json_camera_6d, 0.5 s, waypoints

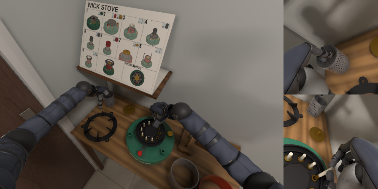R 71 125 712, -5 63 77, -54 -67 51, 0, tips 18 35 106, 19 55 107, 7 43 69, -10 41 61, -21 40 55. L -237 35 852, 0 69 72, -22 70 -68, 94, tips 15 8 124, 24 -102 126, 6 -102 126, -10 -40 66, -22 -39 60. Base. Camera 770, 0 -69 -72
{"right": {"position": [0.071, 0.125, 0.712], "rotation": [-0.841, 0.390, -0.375, -0.539, -0.669, 0.511], "gripper": 0.000, "thumb": [0.018, 0.035, 0.106], "index": [0.019, 0.055, 0.107], "middle": [0.007, 0.043, 0.069], "ring": [-0.010, 0.041, 0.061], "little": [-0.021, 0.040, 0.055]}, "left": {"position": [-0.237, 0.035, 0.852], "rotation": [0.976, 0.154, -0.151, -0.216, 0.704, -0.676], "gripper": 0.094, "thumb": [0.015, 0.008, 0.124], "index": [0.024, -0.102, 0.126], "middle": [0.006, -0.102, 0.126], "ring": [-0.010, -0.040, 0.066], "little": [-0.022, -0.039, 0.060]}, "base": [0.000, 0.000, 0.000]}

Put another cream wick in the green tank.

{"right": {"position": [0.071, 0.138, 0.725], "rotation": [-0.841, 0.391, -0.375, -0.539, -0.669, 0.511], "gripper": 0.000, "thumb": [0.018, 0.037, 0.105], "index": [0.019, 0.053, 0.107], "middle": [0.007, 0.043, 0.069], "ring": [-0.010, 0.041, 0.061], "little": [-0.021, 0.040, 0.055]}, "left": {"position": [-0.237, 0.035, 0.852], "rotation": [0.976, 0.154, -0.151, -0.216, 0.704, -0.676], "gripper": 0.094, "thumb": [0.015, 0.008, 0.125], "index": [0.024, -0.101, 0.126], "middle": [0.006, -0.102, 0.125], "ring": [-0.011, -0.040, 0.066], "little": [-0.021, -0.039, 0.060]}, "base": [0.000, 0.000, 0.000]}
